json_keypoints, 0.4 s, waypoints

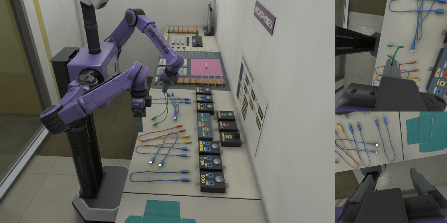R 346 -429 330, 0 0 -100, 0 -100 0, 94. L 410 19 239, -27 24 -93, 96 3 -27, 3. Base. Camera 508 -1311 951, -5 84 -54, 100 6 0
{"right": {"points": [345.2, -429.0, 450.3, 345.5, -372.1, 330.2, 345.6, -486.1, 330.3]}, "left": {"points": [442.6, -9.3, 350.6, 420.9, 19.5, 235.6, 399.2, 18.8, 241.8]}, "base": [0.0, 0.0, 0.000]}

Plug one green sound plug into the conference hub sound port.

{"right": {"points": [345.5, -428.6, 450.3, 345.7, -371.7, 330.2, 345.8, -485.7, 330.3]}, "left": {"points": [541.3, 2.7, 229.2, 530.9, 20.8, 110.7, 511.2, 20.7, 114.0]}}
